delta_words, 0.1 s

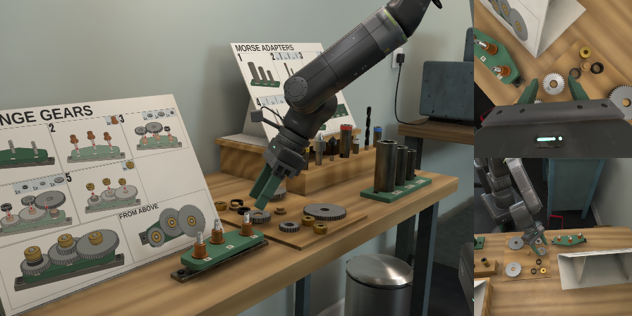R 45 312 952, -49 87 -6, -12 0 99, 60. Camera 365, 0 23 97, 100 0 0

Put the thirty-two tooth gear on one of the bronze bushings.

R left 1 down 7
